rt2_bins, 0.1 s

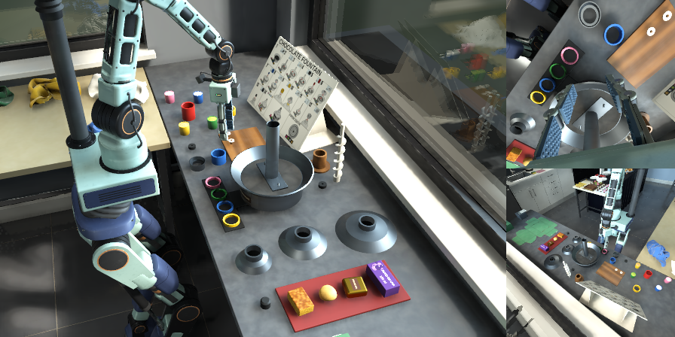R 370 92 964, 3 -4 -100, 57 82 -1, 56. Base. Camera -76 -1336 1971, 28 74 -62, 94 -35 0

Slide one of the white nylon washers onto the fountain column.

0 136 147 119 134 136 122 152 128 128 128
